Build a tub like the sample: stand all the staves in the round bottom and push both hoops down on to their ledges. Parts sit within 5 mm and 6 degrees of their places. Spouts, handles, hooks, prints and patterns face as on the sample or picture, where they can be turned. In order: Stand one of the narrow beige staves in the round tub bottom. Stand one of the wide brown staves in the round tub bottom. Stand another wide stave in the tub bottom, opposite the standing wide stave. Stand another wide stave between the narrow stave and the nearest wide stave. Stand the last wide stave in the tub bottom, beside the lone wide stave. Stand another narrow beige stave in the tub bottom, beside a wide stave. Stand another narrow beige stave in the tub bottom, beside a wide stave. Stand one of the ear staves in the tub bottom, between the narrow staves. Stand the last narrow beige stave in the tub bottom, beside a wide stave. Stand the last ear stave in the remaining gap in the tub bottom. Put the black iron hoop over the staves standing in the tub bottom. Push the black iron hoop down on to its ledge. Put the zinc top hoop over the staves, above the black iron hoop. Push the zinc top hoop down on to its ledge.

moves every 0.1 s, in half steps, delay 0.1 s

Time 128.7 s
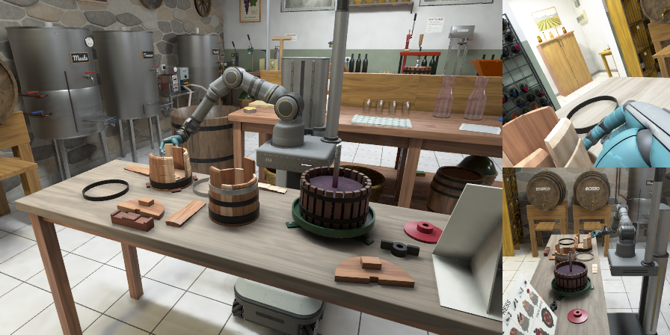C521 R414601563522538410403502477018t513517604i513559605m506537553e481529598

hold
Rt500513497i502488497
Rt500504499i501496499
R502504495500502500500t500499500i500501500
Rt500499500i499501500
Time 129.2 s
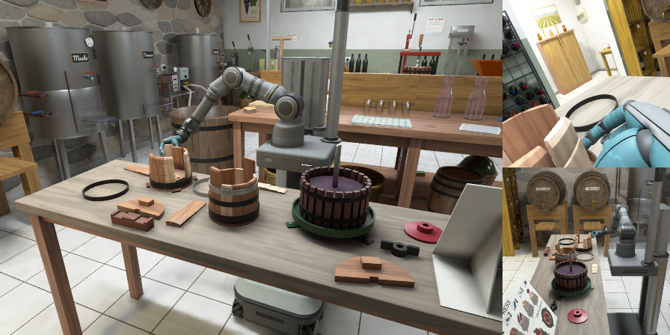C521 R414601563523539411403502476018t513517604i513559605m506537553e481529597

R502502495t500498500i499502500
Rt500498500i499502500
Rt500495500i500506500m500500501
Rt500488500i500512500m500499505
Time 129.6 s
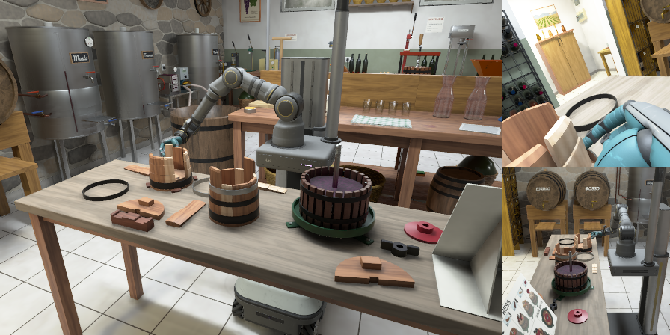C521 R414602562522539411403502477022t513514604i513562605m506537553e481529598

Rt500482500i500515500m500500505
Rt500482499m500500505
Rt500493500m500500505
Rt500501500
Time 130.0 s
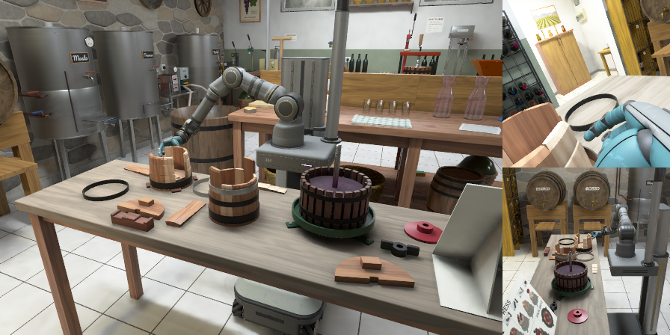C521 R414602562522539411403502477045t513499604i512576605m506537558e481529597

hold
R498498501t500504500
R498496508t500502500
R493486529
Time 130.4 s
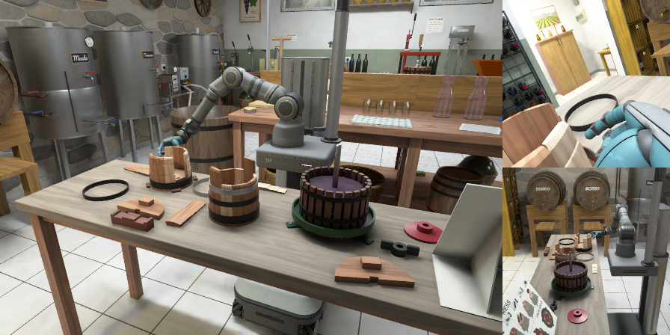C521 R414602562522539411403502477045t513499604i512578605m506537562e481529598

R489478547503496501500
R484474543507486505500
R486478524514476509500
R489486501517468511500
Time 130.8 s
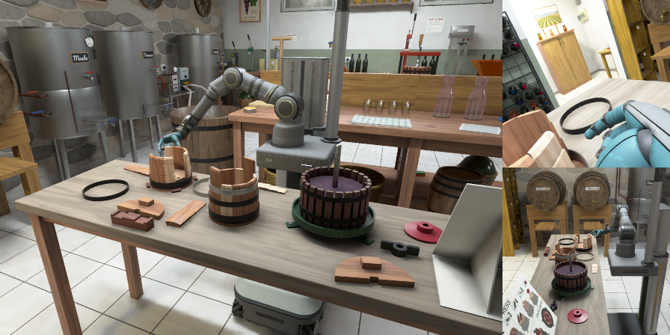C521 R412599569524541412403502474044t513500604i512578605m506537562e482530599

R492492486518466513500
R498498479518466513500
R501502477518468513500
R501502486511480508500
